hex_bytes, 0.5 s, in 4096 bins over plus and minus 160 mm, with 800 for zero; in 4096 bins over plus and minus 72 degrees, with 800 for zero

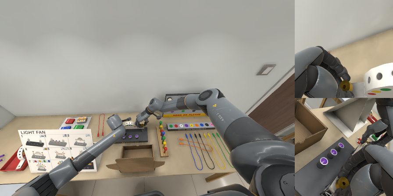R -39 671 429, 1 100 -1, -97 1 -23, 17, tips 16 30 123, 25 64 124, 6 64 123, -13 40 60. L -229 669 422, 0 100 -1, 52 -1 -85, 17, tips 17 -29 123, 25 -63 124, 6 -62 124, -13 -40 62. Base. Camera 782, 0 67 74, 100 0 0

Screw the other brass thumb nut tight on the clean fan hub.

7F78167F27EC802E37FA38008008008008008008008008007FE8127DF7F680A8138007F7E41FB18077CF7EF7FF8107FD8008117F07FF7F97DB8008007FF
